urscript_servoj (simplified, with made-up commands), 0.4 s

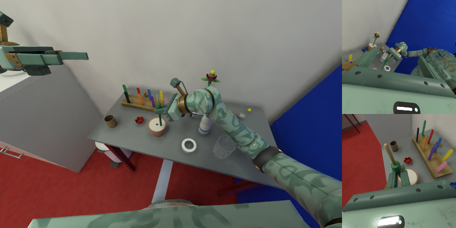R joints 40 21 -42 116 -151 79 -28, 461 31 224, 35 76 -55, 91 -41 0, 9. L joints 52 59 -22 94 -61 89 -66, 462 247 447, 5 -100 -7, -94 -7 33, 110. Torso joints 373. Base. Camera 131 -4 584, 65 -4 -76, -6 -100 0
right: servoj([0.7015, 0.3601, -0.7368, 2.0316, -2.6368, 1.3769, -0.4884])
right: rq_move(234)
left: servoj([0.9044, 1.0240, -0.3781, 1.6421, -1.0694, 1.5554, -1.1505])
left: rq_move(0)
set_torso([0.373])
set_base([0.000, 0.000, 0.0000])

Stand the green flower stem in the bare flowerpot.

right: servoj([0.6736, 0.3878, -0.7449, 2.0740, -2.6138, 1.3704, -0.5049])
right: rq_move(236)
set_base([0.000, 0.000, 0.0004])
